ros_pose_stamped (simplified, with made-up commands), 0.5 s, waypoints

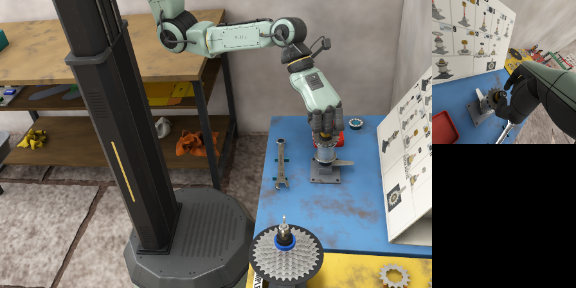R 540 -264 965, 3 -3 -100, 49 -87 4, 10, tips 22 35 129, 23 77 130, 8 52 89, -13 48 80. Base. Camera 491 -1179 1679, -20 76 -62, 98 14 -14
pose: {position: {x: 0.5401, y: -0.2636, z: 0.9647}, orientation: {x: 0.968, y: 0.251, z: 0.008, w: 0.019}}
gripper: {position: 0.0102}
thumb: {thumb_x: 0.0221, thumb_y: 0.0354, thumb_z: 0.1288}
index: {index_x: 0.0233, index_y: 0.0775, index_z: 0.1303}
middle: {middle_x: 0.0081, middle_y: 0.0520, middle_z: 0.0889}
ring: {ring_x: -0.0132, ring_y: 0.0484, ring_z: 0.0795}
base: {forward: 0.0000, left: 0.0000, turn_left: 0.000}

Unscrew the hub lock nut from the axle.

pose: {position: {x: 0.5386, y: -0.2617, z: 0.9647}, orientation: {x: 0.995, y: -0.099, z: -0.001, w: 0.023}}
gripper: {position: 0.0106}
thumb: {thumb_x: 0.0219, thumb_y: 0.0350, thumb_z: 0.1288}
index: {index_x: 0.0231, index_y: 0.0772, index_z: 0.1303}
middle: {middle_x: 0.0081, middle_y: 0.0521, middle_z: 0.0891}
ring: {ring_x: -0.0132, ring_y: 0.0482, ring_z: 0.0788}
base: {forward: -0.0002, left: 0.0000, turn_left: 0.000}
